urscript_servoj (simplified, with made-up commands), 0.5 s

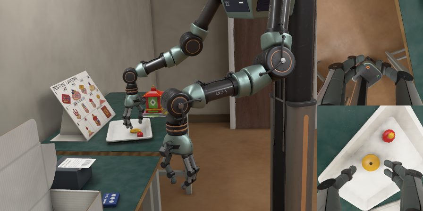R joints 23 11 48 11 -72 -50, 510 -347 48, 0 0 -100, 74 68 0, 63, tips 0 -41 146, 12 39 146, -12 40 146. L joints 10 21 72 20 -83 126, 461 395 94, 1 0 -100, 68 -74 0, 26, tips 0 22 146, 12 -20 146, -12 -20 146. Torso joints 917. Base. Camera 658 1337 583, -15 -95 -26, -98 18 -7
right: servoj([0.3999, 0.1996, 0.8446, 0.1919, -1.2561, -0.8801])
right: rq_move(127)
right: set_thumb([0.000, -0.041, 0.146])
right: set_index([0.012, 0.039, 0.146])
right: set_middle([-0.012, 0.040, 0.146])
left: servoj([0.1688, 0.3590, 1.2613, 0.3550, -1.4409, 2.2075])
left: rq_move(203)
left: set_thumb([0.000, 0.022, 0.146])
left: set_index([0.012, -0.020, 0.146])
left: set_middle([-0.012, -0.020, 0.146])
set_torso([0.917])
set_base([0.000, 0.000, 0.0000])

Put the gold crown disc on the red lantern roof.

right: servoj([0.4486, 0.1903, 0.7102, 0.1848, -1.1699, -0.8970])
right: rq_move(142)
right: set_thumb([0.000, -0.036, 0.146])
right: set_index([0.012, 0.035, 0.146])
right: set_middle([-0.012, 0.035, 0.146])
left: servoj([0.1700, 0.3585, 1.2597, 0.3545, -1.4407, 2.2070])
left: rq_move(202)
left: set_index([0.012, -0.021, 0.147])
left: set_middle([-0.012, -0.021, 0.147])
